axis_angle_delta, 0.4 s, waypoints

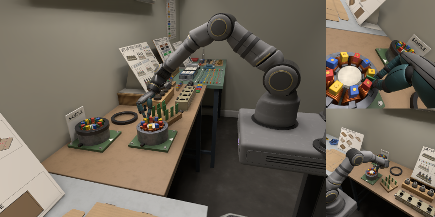R 555 16 908, -15 26 -95, 78 63 5, 0, tips 13 32 105, 15 45 106, 6 38 52. Base. Camera 223 745 1274, 30 -87 -38, -95 -31 -5

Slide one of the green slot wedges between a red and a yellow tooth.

position: 0.4 -0.9 2.7; rotation: -0.31 -0.33 -0.89 2.3; gripper: 1.5; thumb: 0.0 -1.3 -0.1; index: -0.2 1.8 -0.2; middle: 0.0 -0.2 0.6
base: 0.0 0.0 0.0
